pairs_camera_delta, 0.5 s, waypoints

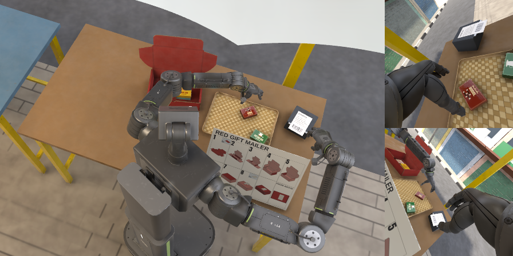R 472 53 1546, -9 22 97, -17 -96 20, 37, tips 12 14 104, 18 64 106, 3 64 105, -11 63 102, -23 66 92. L 289 -137 1905, -2 51 86, -94 28 -19, 81, tips 12 11 103, 18 -86 105, 3 -89 105, -11 -90 102, -24 -88 86. Base. Camera 2533, 4 -45 -89

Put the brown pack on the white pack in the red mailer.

R: position x=+0 y=+0 z=+0 rotation rx=+0.0 ry=+0.0 rz=+0.0 grip=+1 thumb thumb_x=+0 thumb_y=+1 thumb_z=+0 middle middle_x=+0 middle_y=+1 middle_z=+0 ring ring_x=+0 ring_y=+0 ring_z=+0 little little_x=+0 little_y=+0 little_z=+0 | L: position x=+0 y=+52 z=+61 thumb thumb_x=+0 thumb_y=+0 thumb_z=+0 index index_x=+0 index_y=-2 index_z=-1 middle middle_x=+0 middle_y=-1 middle_z=+0 ring ring_x=+0 ring_y=+0 ring_z=+0 little little_x=+0 little_y=+0 little_z=+0 | base forward=+0 left=+0 turn_left=+0.0
